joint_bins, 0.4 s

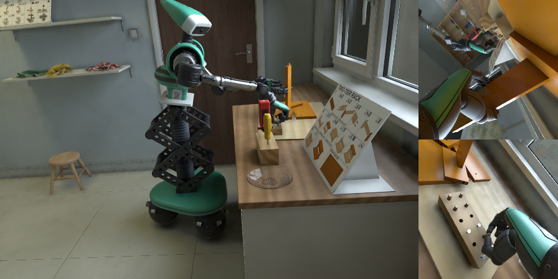R joints 49 89 -56 104 88 -36 -6, 501 -406 790, 1 -1 -100, 94 34 0, 0, tips 17 35 106, 19 54 108, 7 44 68, -10 41 61, -21 40 55. L joints 45 8 -45 84 94 -26 -152, 602 -166 900, 86 -51 0, 51 86 -1, 54, tips 14 -11 124, 23 -80 125, 6 -80 125, -10 -43 56, -22 -42 51. Torso joints 187. Base. Camera 184 -1836 1291, -2 93 -36, 100 -1 -9

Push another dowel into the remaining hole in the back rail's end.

137 141 140 148 130 110 142 0 128 128 128 128 128 128 128 128 128 128 128 128 128 128 128 128 128 128 128 128 128 128 104 128 128 128 128 128 128 128 128 128 128 128 128 128 128 128 128 128 128 128
